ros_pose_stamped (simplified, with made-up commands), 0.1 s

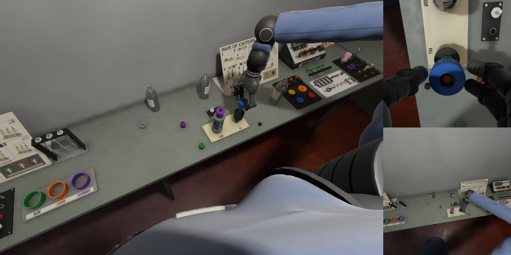R 600 -489 190, 0 0 -100, 100 -3 0, 52, tips 0 -39 177, 15 36 178, -15 37 179. Base. Head -21 57. Camera 121 -35 891, 51 -19 -84, -36 -93 0
pose: {position: {x: 0.6003, y: -0.4893, z: 0.1901}, orientation: {x: 0.717, y: 0.697, z: 0.001, w: 0.001}}
gripper: {position: 0.0524}
thumb: {thumb_x: 0.0000, thumb_y: -0.0385, thumb_z: 0.1769}
index: {index_x: 0.0152, index_y: 0.0362, index_z: 0.1781}
middle: {middle_x: -0.0152, middle_y: 0.0366, middle_z: 0.1786}
base: {forward: 0.0000, left: 0.0000, turn_left: 0.000}
head: {pan: -0.363, tilt: 0.989}

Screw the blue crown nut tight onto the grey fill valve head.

pose: {position: {x: 0.6007, y: -0.4892, z: 0.1905}, orientation: {x: 0.560, y: 0.829, z: 0.001, w: 0.000}}
thumb: {thumb_x: 0.0000, thumb_y: -0.0392, thumb_z: 0.1769}
index: {index_x: 0.0152, index_y: 0.0356, index_z: 0.1780}
middle: {middle_x: -0.0152, middle_y: 0.0363, middle_z: 0.1786}
head: {pan: -0.360, tilt: 0.989}
